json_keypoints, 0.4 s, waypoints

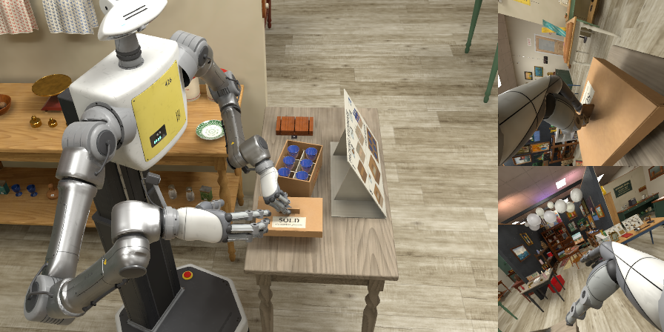R 531 -292 1410, 22 88 -43, 98 -17 14, 104, tips 9 -10 133, 25 112 135, 7 113 135, -11 113 131. L 428 176 917, 65 15 -74, -29 95 -7, 0, tips 17 -42 133, 18 -57 135, 7 -47 69, -11 -45 61. Base. Camera 948 -977 2238, -37 65 -66, 89 45 -6
{"right": {"points": [505.2, -397.4, 1461.0, 470.7, -281.2, 1401.6, 591.3, -302.6, 1418.3], "thumb": [8.8, -10.0, 133.1], "index": [24.9, 112.2, 134.9], "middle": [6.5, 112.7, 135.3], "ring": [-11.4, 113.1, 131.4]}, "left": {"points": [349.9, 158.4, 1006.6, 425.1, 185.9, 916.7, 431.0, 166.8, 918.0], "thumb": [17.2, -42.1, 133.2], "index": [18.2, -57.1, 135.1], "middle": [7.3, -47.1, 69.5], "ring": [-10.7, -44.9, 61.2]}, "base": [0.0, 0.0, 0.000]}

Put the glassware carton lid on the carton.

{"right": {"points": [504.0, -397.4, 1461.6, 469.6, -281.2, 1402.0, 590.2, -302.7, 1418.8]}, "left": {"points": [299.9, 174.9, 1059.4, 364.2, 221.6, 968.9, 375.0, 204.9, 970.2], "thumb": [22.0, -79.7, 111.8], "index": [26.1, -19.5, 110.3], "middle": [6.8, -48.1, 68.2], "ring": [-10.7, -47.0, 60.2]}}
